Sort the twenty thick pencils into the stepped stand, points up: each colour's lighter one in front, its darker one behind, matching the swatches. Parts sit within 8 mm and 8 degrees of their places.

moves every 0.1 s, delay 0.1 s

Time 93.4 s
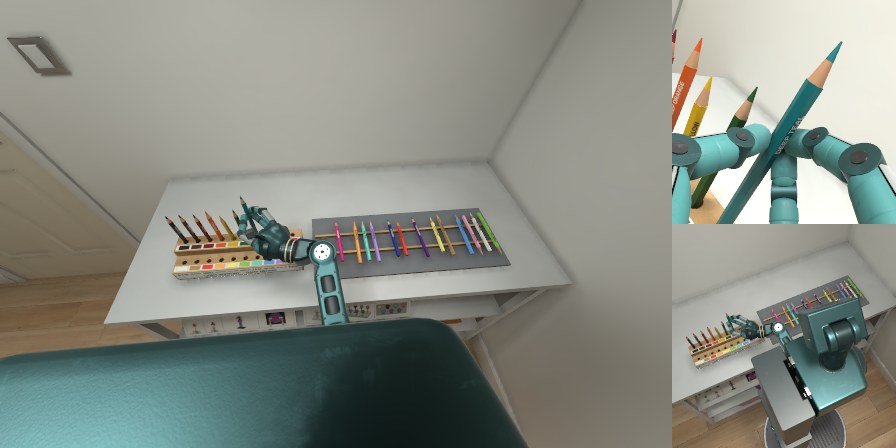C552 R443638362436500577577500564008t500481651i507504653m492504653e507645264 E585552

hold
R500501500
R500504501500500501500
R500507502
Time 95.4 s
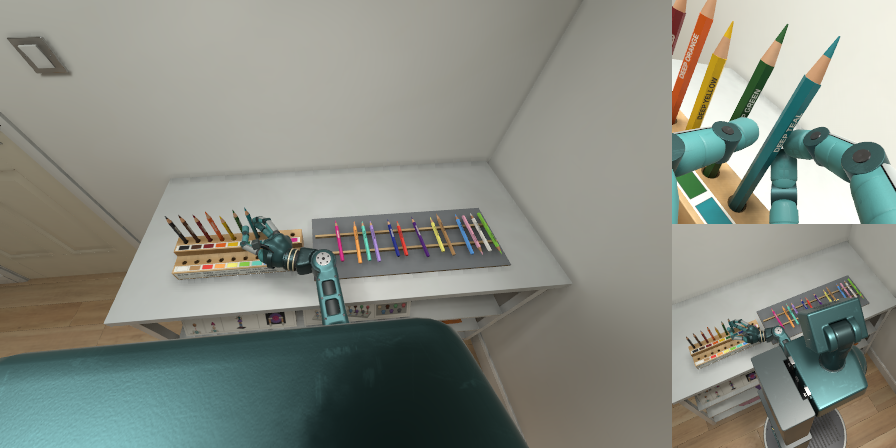C552 R443650362436499577577501564015t500470651i507504652m492504652e507645265 E585552

Rt500505501
hold
hold
hold
hold
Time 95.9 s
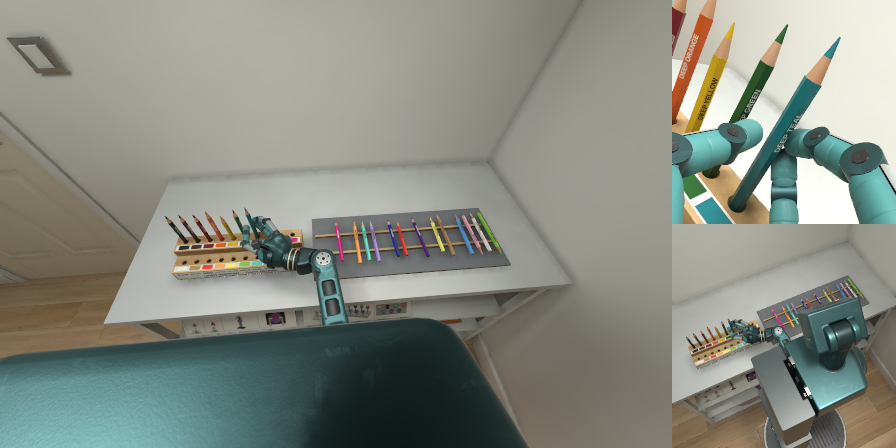C552 R443650362436499577577501564013t500475652i508505653m492505653e507645265 E585552

R506499494
R513498488
R522498487495501497500
R529498492490502494500
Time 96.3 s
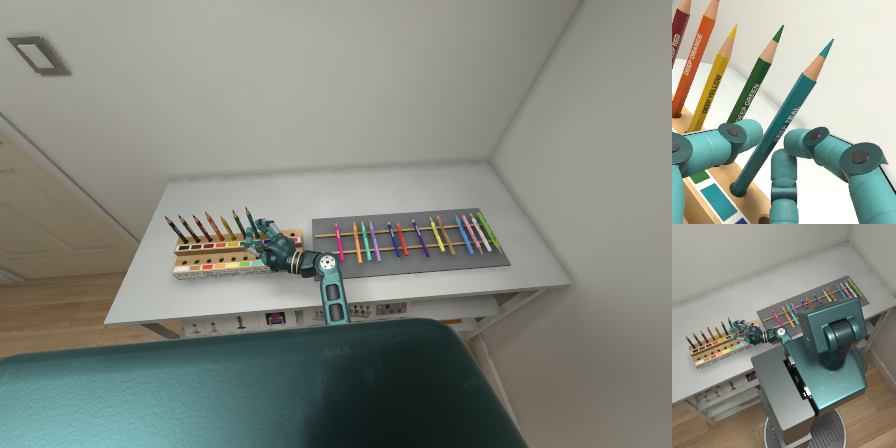C552 R449649358436503577577502564013t500475652i508504653m492505653e510647260 E585552

R533502505483504490500
R533505517477506486500
R534505523473507484500
R536506523470509483500
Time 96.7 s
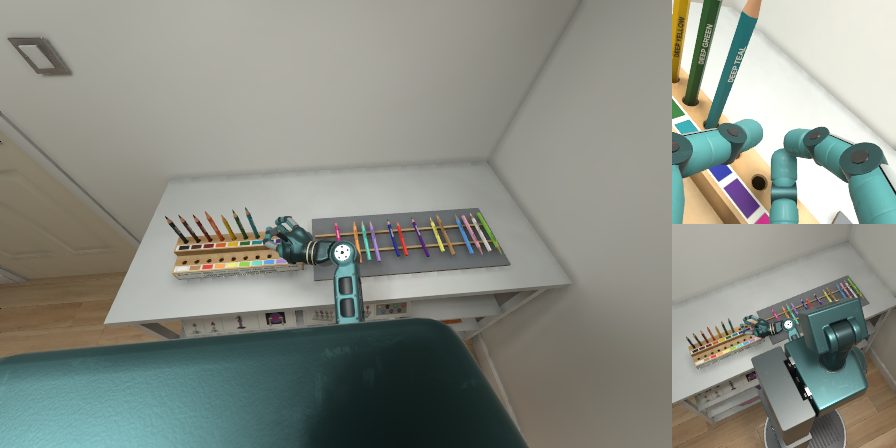C552 R464652364446539575582506556013t500475652i508504653m492505653e512645266 E585552

R537506520468512483500
R536506516468514483500
R534508511468515482500
R531510507468516483500
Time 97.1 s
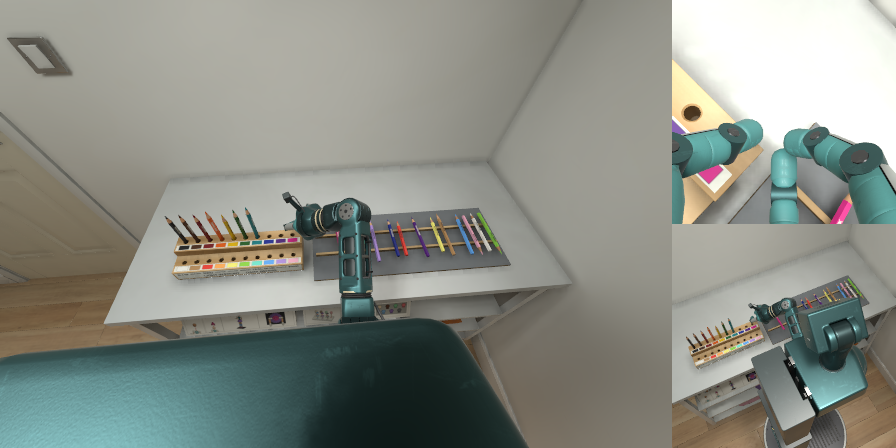C552 R479655370471577557592506539013t500475652i508504653m492505653e513637280 E585552

R526512503469515484500
R523514499472514485500
R519513496477512486500
R515512494481510488500
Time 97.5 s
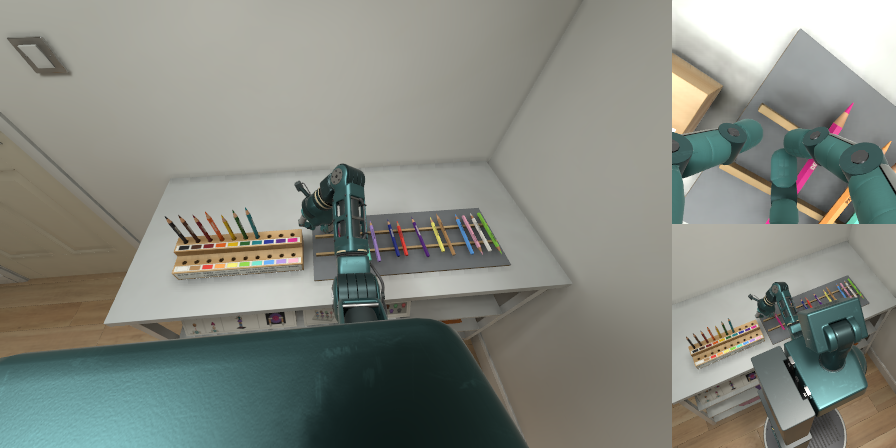C552 R492663369504599516599494515013t500475652i508504653m492505653e511619298 E585552

R511509495487507491500
R507505496492504495500
hold
R501500499499500499500
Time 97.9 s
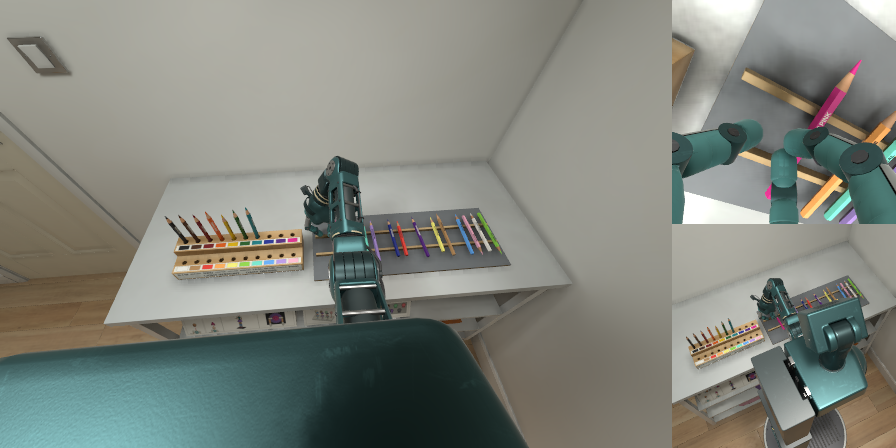C552 R496666367513599501599487510013t500475652i508504653m492505653e510613302 E585552

R500501499500500499500
hold
hold
B501500500
